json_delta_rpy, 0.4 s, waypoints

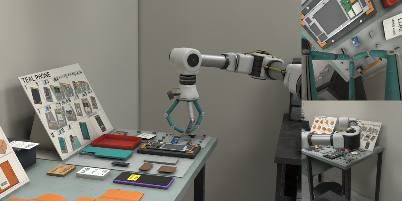R 530 -265 13, 1 0 -100, 45 -89 0, 16, tips 0 -14 167, 13 7 167, -12 7 167. Base. Camera 153 1343 476, 30 -94 -19, -95 -30 0

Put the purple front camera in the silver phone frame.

{"arm": {"position": {"x": -37.5, "y": -57.2, "z": 0.2}, "rotation": {"roll": -0.2, "pitch": 0.5, "yaw": 45.6}, "thumb": {"thumb_x": 0.0, "thumb_y": -0.1, "thumb_z": 0.1}, "index": {"index_x": 0.2, "index_y": 0.1, "index_z": 0.1}, "middle": {"middle_x": -0.8, "middle_y": 0.0, "middle_z": 0.2}}}
